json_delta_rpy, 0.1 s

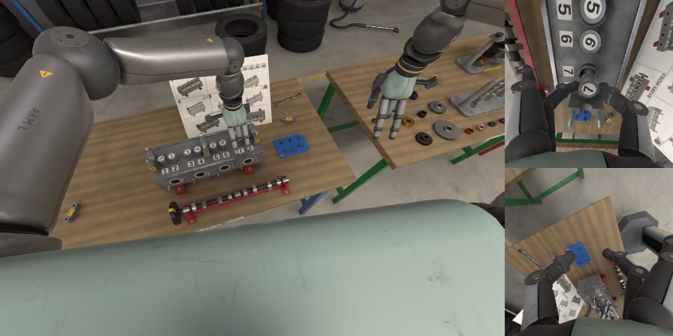R 492 -443 314, -1 0 -100, -99 17 1, 42, tips 0 -31 145, 23 102 129, 0 29 147, -23 102 129. L 569 -9 178, 0 0 -100, 99 16 0, 27, tips 0 23 145, 23 -87 141, 0 -22 146, -23 -78 145. Base. Camera 118 -11 784, 44 -6 -90, -13 -99 0

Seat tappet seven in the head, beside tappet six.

{"left": {"position": {"x": -0.8, "y": -0.4, "z": -1.9}, "grip": 0.10}}
